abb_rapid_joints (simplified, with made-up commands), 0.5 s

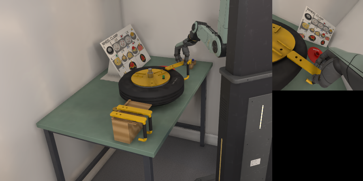R joints 6 1 92 17 -60 -29, 574 16 893, 0 0 -100, 95 31 0, 25, tips 20 33 148, 31 78 150, 8 78 149, -13 52 67. Torso joints 833. Base. Camera -1041 678 1647, 86 -19 -47, -26 -96 -8
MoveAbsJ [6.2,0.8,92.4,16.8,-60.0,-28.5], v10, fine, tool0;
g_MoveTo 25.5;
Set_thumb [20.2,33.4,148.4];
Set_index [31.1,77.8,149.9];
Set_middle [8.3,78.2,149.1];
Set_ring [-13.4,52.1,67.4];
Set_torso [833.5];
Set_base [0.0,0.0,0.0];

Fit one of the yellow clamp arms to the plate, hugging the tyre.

MoveAbsJ [4.5,0.1,92.7,15.9,-59.0,-27.3], v30, fine, tool0;
g_MoveTo 10.7;
Set_thumb [25.3,72.5,132.3];
Set_index [28.0,56.5,142.4];
Set_middle [7.1,60.6,141.5];
Set_ring [-13.3,52.2,67.4];
